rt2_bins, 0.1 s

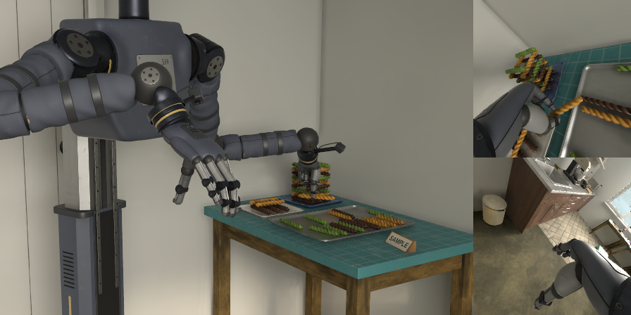R 490 -307 284, 0 0 -100, 100 0 0, 96, tips 15 -12 123, 21 106 124, 4 106 125, -13 107 122, -28 104 102. L 147 727 67, 1 0 -100, 40 -92 0, 2, tips 15 -34 124, 16 -58 125, 7 -44 65, -10 -41 58, -21 -40 53. Base. Camera 1151 -1181 541, -56 81 -16, 82 57 0

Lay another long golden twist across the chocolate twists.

0 128 128 128 128 128 128 0 128 128 128 128 128 128 128 128 128 128 128 128 128 128 128 114 119 129 128 128 149 255 128 128 128 128 128 128 128 128 127 128 127 127 128 127 127 128 128 128
